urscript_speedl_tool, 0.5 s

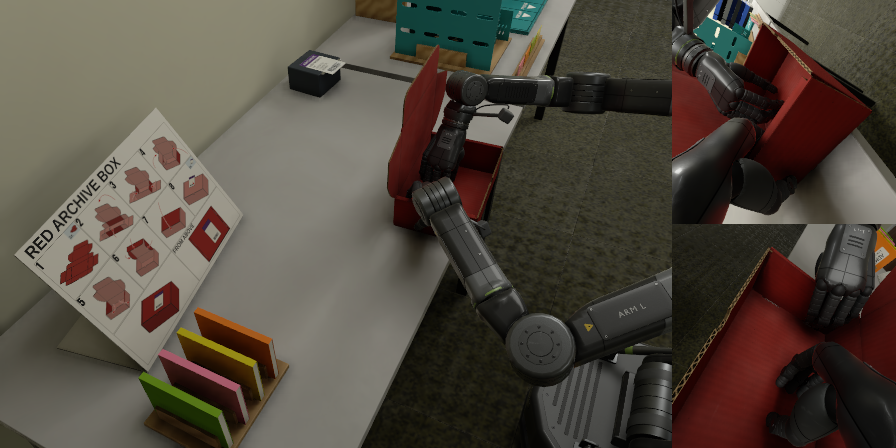R 232 846 1008, 8 99 12, -55 14 -82, 30, tips 15 24 125, 21 69 126, 4 70 125, -12 70 122, -27 72 110. L 152 840 874, -31 93 22, -41 8 -91, 4, tips 16 -39 123, 20 -57 124, 5 -58 124, -12 -59 120, -28 -59 110. Base. Camera 1647, -2 69 72, 100 3 0

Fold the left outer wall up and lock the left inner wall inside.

speedl(in_tool([0.001, 0.000, 0.000, 0.00, 0.00, 0.00]), a=5) # right
rq_move(159) # right
set_thumb([0.000, 0.000, 0.000]) # right
set_index([0.000, 0.000, 0.000]) # right
set_middle([0.000, 0.000, 0.000]) # right
set_ring([0.000, 0.000, 0.000]) # right
set_little([0.000, 0.000, 0.000]) # right
speedl(in_tool([0.002, 0.001, 0.014, -0.13, -0.34, 0.01]), a=5) # left
rq_move(255) # left
set_thumb([0.000, 0.000, 0.000]) # left
set_index([0.000, 0.000, 0.000]) # left
set_middle([0.000, 0.000, 0.000]) # left
set_ring([0.000, 0.000, 0.000]) # left
set_little([0.000, 0.000, 0.000]) # left
set_base([0.000, 0.000, 0.000])
